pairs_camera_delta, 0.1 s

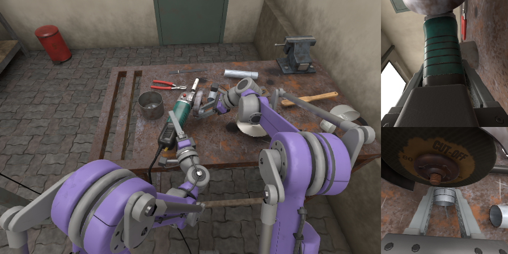R 39 -57 852, -68 28 68, 28 -76 59, 35. L -68 -24 728, -36 -76 53, -6 59 80, 60. Camera 665, 0 -60 -80

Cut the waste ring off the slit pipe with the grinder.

R: position x=+0 y=+2 z=+5 rotation rx=+0.1 ry=+0.4 rz=-0.2 grip=-10 | L: position x=+0 y=-2 z=-2 rotation rx=+0.7 ry=+0.5 rz=-0.3 grip=-9
